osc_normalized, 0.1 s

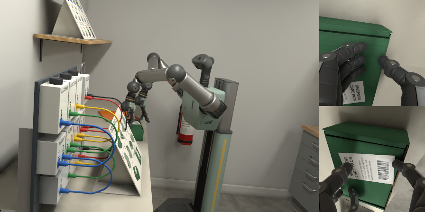R 477 -91 949, 30 11 -95, -95 -4 -30, 66, tips 0 -42 145, 23 102 129, 0 41 147, -23 101 130. L 567 41 942, 15 0 -99, 99 -3 15, 20, tips 0 20 145, 23 -18 147, 0 -18 147, -23 -18 146. Base. Camera 912 1725 1451, -31 -93 -21, -95 29 13

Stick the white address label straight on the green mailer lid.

[0.000, 0.000, 0.000, 0.000, 0.000, 0.000, -0.05, 0.000, 0.000, 0.000, 0.000, 0.000, 0.000, 0.000, 0.000, 0.000, 0.000, 0.000, 0.000, 0.000, 0.000, 0.000, 0.000, 0.000, 0.000, 0.59, 0.000, 0.000, 0.000, 0.000, 0.000, 0.000, 0.000, 0.000, 0.000, 0.000, 0.000, 0.000, 0.000, 0.000, 0.000]
